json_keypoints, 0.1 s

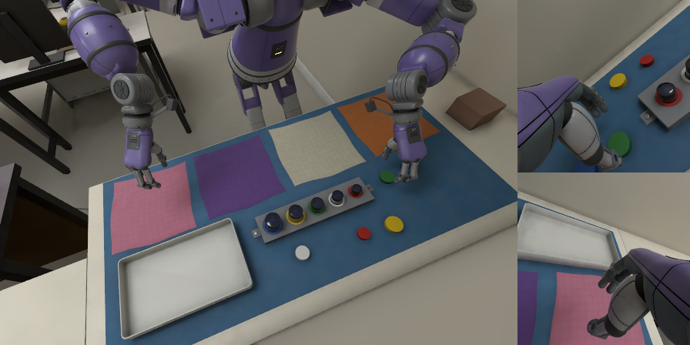R 328 -485 138, 0 1 -100, 84 -54 0, 50, tips 15 14 125, 24 79 126, 6 79 126, -10 40 66. L 540 129 69, 0 0 -100, -99 13 0, 63, tips 15 -8 125, 24 -86 125, 7 -86 125, -10 -40 66. Base. Camera 773 -317 674, -52 13 -84, 37 93 -9
{"right": {"points": [327.7, -486.1, 258.4, 298.8, -466.5, 138.4, 357.8, -504.2, 138.5], "thumb": [14.7, 14.2, 124.5], "index": [23.6, 79.2, 125.8], "middle": [6.2, 79.1, 125.6], "ring": [-9.8, 40.2, 66.0]}, "left": {"points": [540.0, 129.0, 188.9, 498.9, 134.7, 68.8, 581.2, 123.7, 68.9], "thumb": [14.8, -7.7, 124.7], "index": [23.9, -85.9, 125.4], "middle": [6.7, -85.6, 125.3], "ring": [-9.9, -40.1, 65.7]}, "base": [0.0, 0.0, 0.000]}

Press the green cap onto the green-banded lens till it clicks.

{"right": {"points": [328.2, -486.1, 258.4, 299.1, -466.5, 138.4, 358.3, -504.3, 138.4], "thumb": [14.8, 14.2, 124.5], "index": [23.5, 79.2, 125.8], "ring": [-9.9, 40.6, 65.7]}, "left": {"points": [539.2, 135.9, 162.9, 498.0, 141.3, 42.8, 580.7, 131.0, 42.9], "thumb": [14.8, -7.6, 124.7], "index": [24.0, -86.0, 125.3], "middle": [6.7, -85.2, 125.3], "ring": [-10.0, -40.6, 65.1]}, "base": [-0.2, 0.2, 0.000]}
